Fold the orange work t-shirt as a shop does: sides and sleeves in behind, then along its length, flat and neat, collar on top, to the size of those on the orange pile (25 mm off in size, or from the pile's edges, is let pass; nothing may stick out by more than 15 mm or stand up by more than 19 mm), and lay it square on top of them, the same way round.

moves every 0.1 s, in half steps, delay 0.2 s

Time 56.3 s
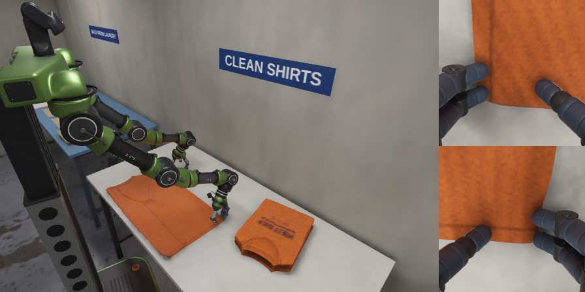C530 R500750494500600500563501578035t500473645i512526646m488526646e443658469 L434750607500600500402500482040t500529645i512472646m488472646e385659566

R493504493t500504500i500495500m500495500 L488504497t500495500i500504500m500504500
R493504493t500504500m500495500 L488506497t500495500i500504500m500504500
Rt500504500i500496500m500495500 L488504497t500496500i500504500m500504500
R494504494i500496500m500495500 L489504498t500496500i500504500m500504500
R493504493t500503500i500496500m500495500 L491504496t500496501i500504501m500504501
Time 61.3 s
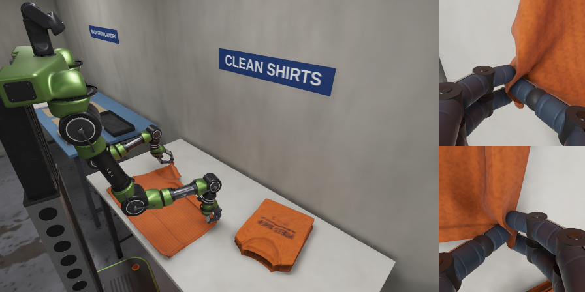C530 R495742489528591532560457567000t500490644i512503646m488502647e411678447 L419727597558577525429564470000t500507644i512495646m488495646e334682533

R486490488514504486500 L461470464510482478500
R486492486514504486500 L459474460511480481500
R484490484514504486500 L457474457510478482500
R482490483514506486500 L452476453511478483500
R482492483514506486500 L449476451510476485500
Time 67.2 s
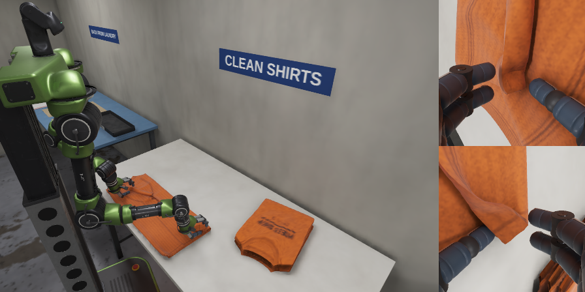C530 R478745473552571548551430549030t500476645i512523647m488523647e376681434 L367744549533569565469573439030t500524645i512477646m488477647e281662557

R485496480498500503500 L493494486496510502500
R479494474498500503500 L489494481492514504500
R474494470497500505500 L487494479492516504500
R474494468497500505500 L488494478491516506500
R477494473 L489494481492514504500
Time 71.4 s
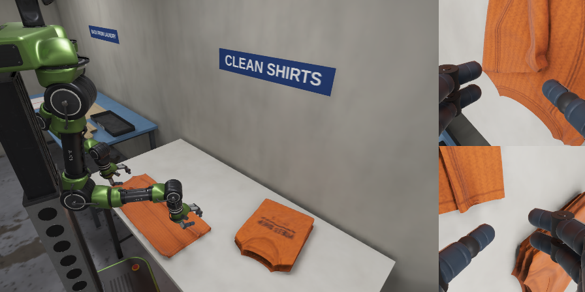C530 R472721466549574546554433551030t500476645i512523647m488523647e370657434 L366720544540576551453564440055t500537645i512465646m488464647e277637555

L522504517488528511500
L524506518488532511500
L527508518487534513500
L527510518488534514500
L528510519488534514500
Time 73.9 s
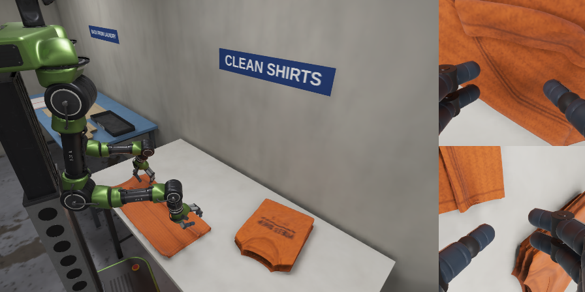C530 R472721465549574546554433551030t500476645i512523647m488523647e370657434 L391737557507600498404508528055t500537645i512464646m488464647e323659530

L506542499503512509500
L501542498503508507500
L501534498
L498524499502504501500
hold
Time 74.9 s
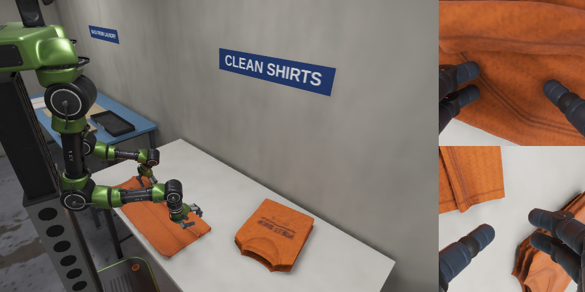C530 R472721465549574546554433551030t500476645i512523647m488523647e370657434 L392747557500600500407500537055t500537645i512464646m488464647e330659532

L497498498
L497498493
L493498486
L490500479
L489500473
L487500469
L486500467
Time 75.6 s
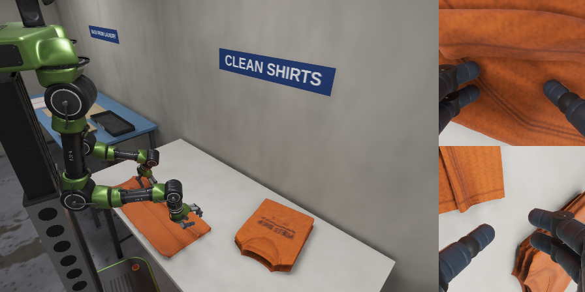C530 R472721465549574546554433551030t500476645i512523647m488523647e370657434 L391747555500600500407500537055t500537645i512464646m488464647e329659532

L486498467
L486498467
L488498468
L488500468
L488500471
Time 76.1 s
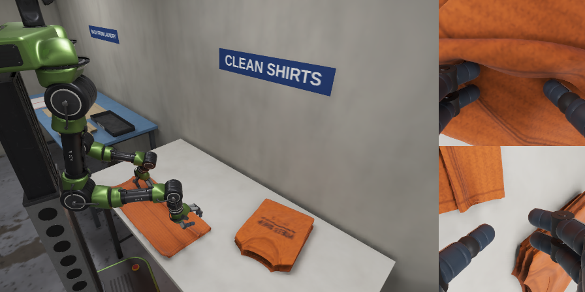C530 R472721465549574546554433551030t500476645i512523647m488523647e370657434 L389747548500600500407500537055t500537645i512464646m488464647e326659532

L490500476
L492500483
hold
hold
hold
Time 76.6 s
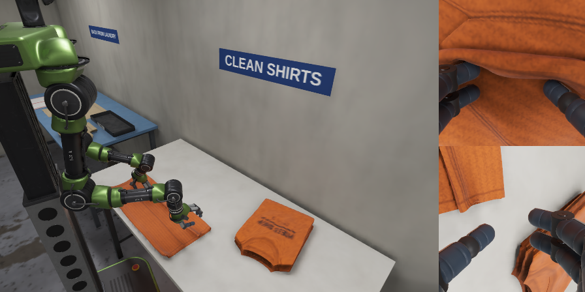C530 R472721465549574546554433551030t500476645i512523647m488523647e370657434 L387747543500600500407500537055t500537645i512464646m488464647e324659532

hold
L498498496
L495498489
L492500480
L487500469
L483500457
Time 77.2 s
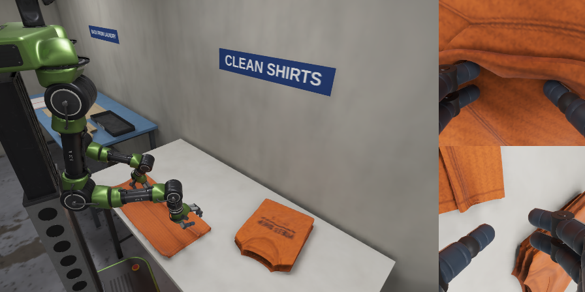C530 R472721465549574546554433551030t500476645i512523647m488523647e370657434 L387747542500600500407500537055t500537645i512464646m488464647e323659533

L480498451
L477494444499496497500
L479488442497494493500
L480480451495490489500
L484474463493486488500
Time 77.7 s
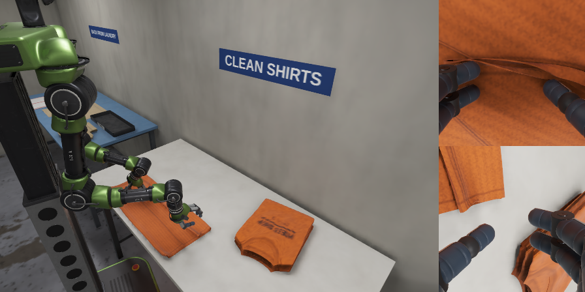C530 R472721465549574546554433551030t500476645i512523647m488523647e370657434 L383746532501600500407501536055t500537645i512464646m488464647e319658534

L488472475495484487500
L491470482495484487500
L493468488496484485500
L494466491494482484500
L494468494496482485500
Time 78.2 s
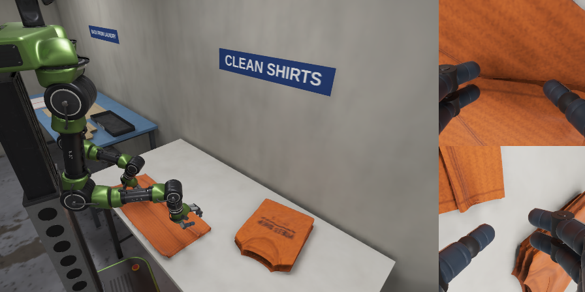C530 R472721465549574546554433551030t500476645i512523647m488523647e370657434 L381741526510599497404511526055t500537645i512464646m488464647e311657537

L495472497497484486500
L497478498498488489500
L498486499
L498492499
L500496500499498497500
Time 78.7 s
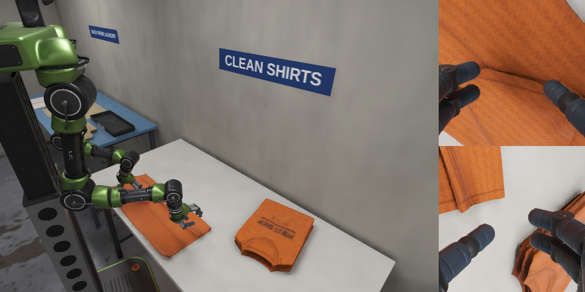C530 R472721465549574546554433551030t500476645i512523647m488523647e370657434 L381736526520598497403520516055t500537645i512464646m488464647e305655537

hold
hold
hold
B500499501
B499494507
B497485519
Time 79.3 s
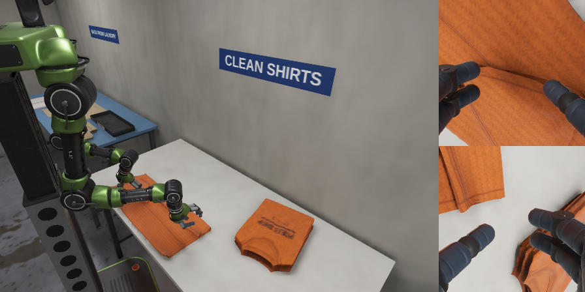C530 R472721465549574546554433551030t500476645i512523647m488523647e370657434 L381735526521598497403521515055t500537645i512464646m488464647e304654537

B495475534
R501502491500500500500 B494464547
L502498491502500501500 B493455557
B493449566
R503500497 B493445572
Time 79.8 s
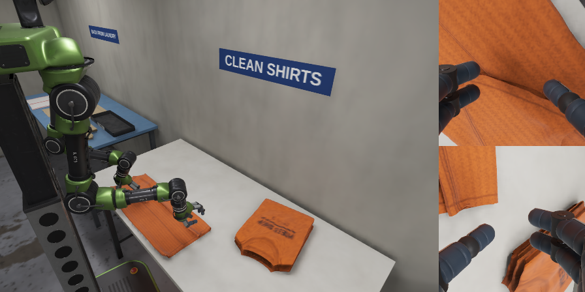C530 R477720469543574551548433557030t500476645i512523647m488523647e381657424 L379735518521598499402521504055t500537645i512464646m488464647e302654517

B493442575
B492442575
B492445573
B493449567
B494455559
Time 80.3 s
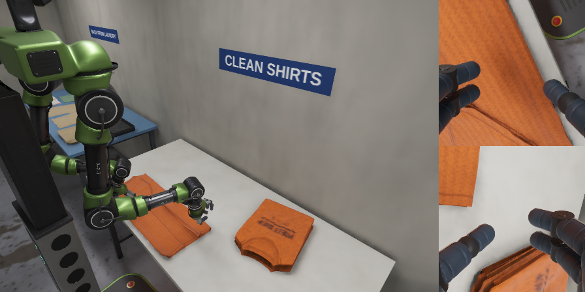C530 R487721477528574561531433568030t500476645i512523647m488523647e407657409 L380735498520598505405521478055t500537645i512464646m488464647e305654477

B495463549
B495472537
B497483523
B499493509
hold
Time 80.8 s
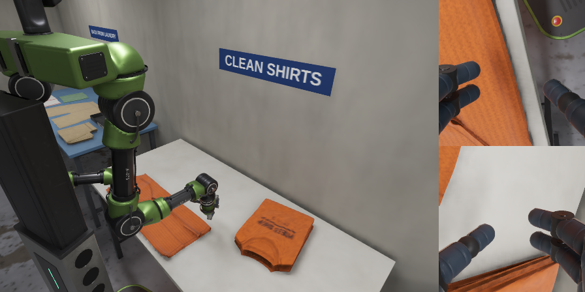C530 R494721485516574565518433572030t500476645i512523647m488523647e425657403 L384735486519598508410520460055t500537645i512464646m488464647e313654454

hold
hold
hold
hold
Rt500495500i500505500m500505500 L505498496500498500500t500495500i500505500m500505500
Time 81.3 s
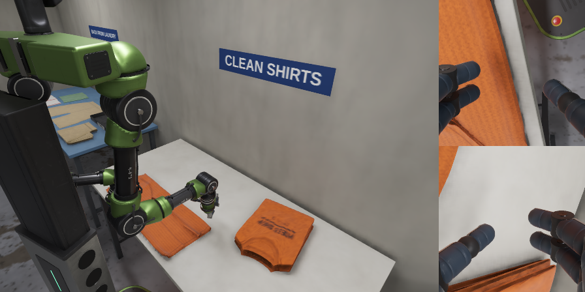C530 R493721486516575565517433572030t500476645i512523647m488523647e425657404 L383735486519598508411521460055t500537645i512464646m488464647e313654454

R499500498498498501500 L505498496500496500500
R497500499496494502500 L508496492500492500500t500495500i500505500m500505500
R496502500494492501500 L513496490500486500500t500495500i500505500m500505500
R495502498494490501500 L522494486500480500500t500493499i500505499m500506499
R495504498492486501500 L531492480499474503500t500498500i500502500m500503500
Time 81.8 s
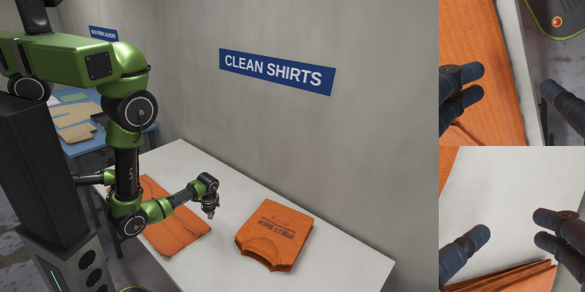C530 R493721485514575564517434573039t500471646i512527647m488528647e426658404 L385735485518598509412520457046t500532645i512469647m488469647e313655455

R494506496490482502500 L539490475499470503500t500493499i500506499m500506499
R494506496487480501500 L545490472499464503500t500501500i500500501m500499500
R492508497486478502500 L548490469498460501500m500499500
R492508497484478503500 L549490466496458502500t500504501
R492508497483476501500 L551490465496456502500t500502501i500499500
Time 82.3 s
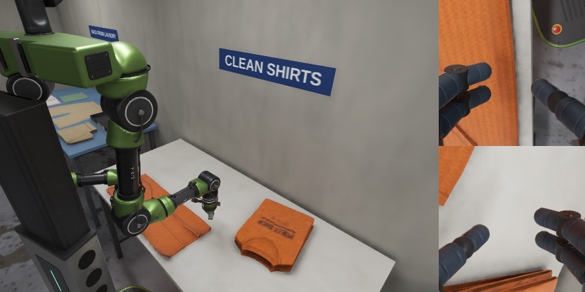C530 R492722485507580560509440579040t500471646i512528647m488528647e428658406 L392733481515598512422519441035t500526645i512474646m488474646e318656459

R492508497483476501500 L551492465496456502500
R492510497483476501500 L551492465496456502500
R492510497485476500500 L548494464496456502500
R492510497484476498500 L548494464496456502500
R492510497484476498500 L547496463496456502500
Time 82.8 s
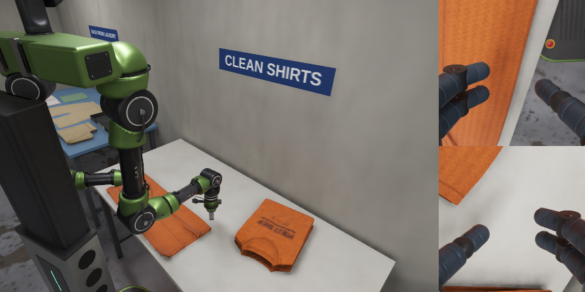C530 R490724484497586551496449586040t500471646i512528647m488528647e432659409 L402732474509598515444517419039t500529646i512472647m488473646e324658463

R490510498483478496500 L548496464496456500500
R490512496483478496500 L547498463496456500500
R490512498485478495500 L546498465496456500500
R492512497485476495500 L545500463496456500500
R490512498485476495500 L545500463496456500500
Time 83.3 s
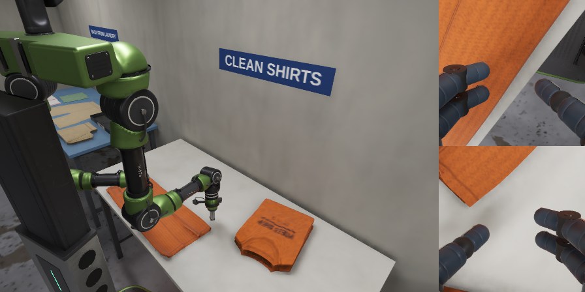C530 R489727484491591540480460589040t500471646i512528647m488528647e435659412 L412731467504599514471515405039t500529646i512472647m488473646e331659465

R490512498485476495500 L545500462496456500500
R490512498485478495500 L543502462496456500500
R490512498484478494500 L543504462495456498500
R490514498484478494500 L543506462495456498500
R490514496486478493500 L543508464495456498500
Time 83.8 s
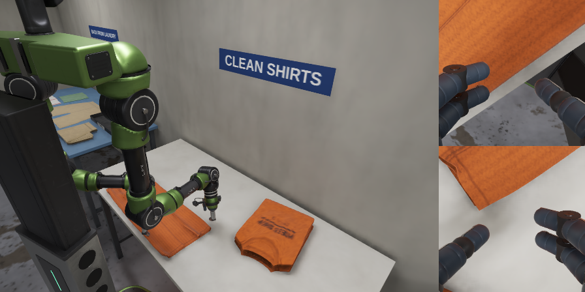C530 R487730483489595528465470589040t500471646i512528647m488528647e437659414 L421731460499599512502512401039t500529646i512472647m488473646e337659466

R490516496486478493500 L542510465495456498500
R490516496485478491500 L541510463495456498500
R490516498487478490500 L541510463494456496500
R490516498487478490500 L541512463494456496500
R490516498487478490500 L539514464496458495500
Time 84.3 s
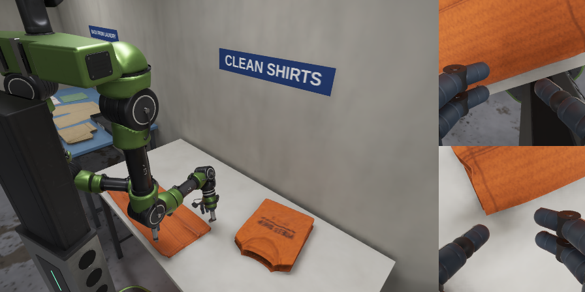C530 R485733482490598516450481584040t500471646i512528647m488528647e438659416 L430733453496600508532509406039t500529646i512472647m488473646e342659466

R490516498488478492500 L537514465496460495500
R490514498490480491500 L532514467497464497500
R490512498491484493500 L529512470497468497500
R492510497493486494500 L522510475497472497500
R493508499496490495500 L517508480498478496500
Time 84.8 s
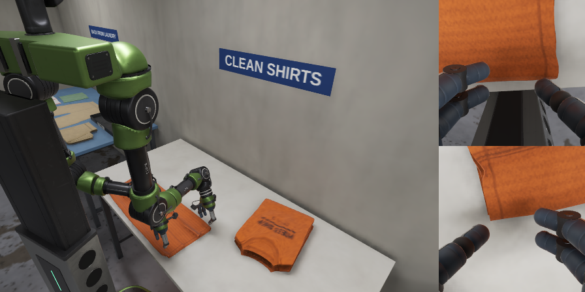C530 R484737482494600506437492577040t500471646i512528647m488528647e439659417 L438736446496600504558506418039t500529646i512472647m488473646e347659466

R495506498496492495500 L511506485498484496500
L507502491499490498500
L502502495
hold
hold
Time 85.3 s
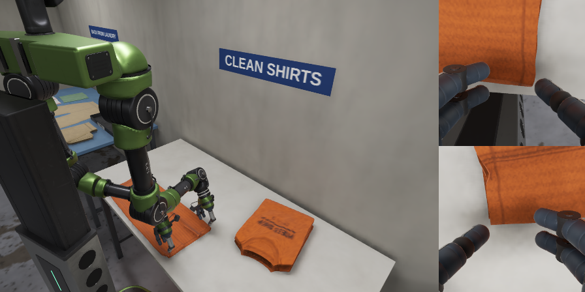C530 R483738482497600503432496573040t500471646i512528647m488528647e439659417 L441738442497600502568504427039t500529646i512472647m488473646e348659465

hold
hold
hold
R496498500 L497498499
L496498500
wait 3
